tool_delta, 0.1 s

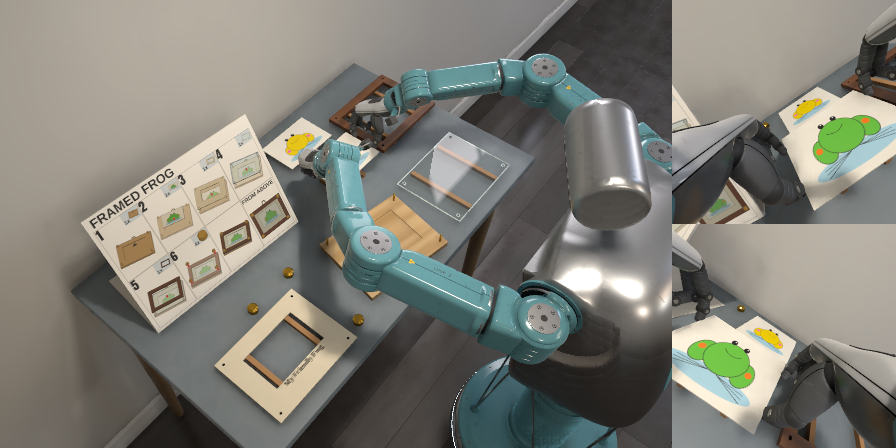R 62 1153 1134, -13 98 -15, -77 0 64, 29, tips 15 16 125, 15 77 126, 6 44 74. L -48 1154 1000, 12 98 15, 78 0 -63, 29, tips 14 -16 124, 15 -77 125, 6 -43 74. Base. Camera 1234, -1 80 60, 100 1 0

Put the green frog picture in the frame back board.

R505500492500500500499t504501500i501499500m500500500 L505500491500500500499t505499500i500500500m500500500
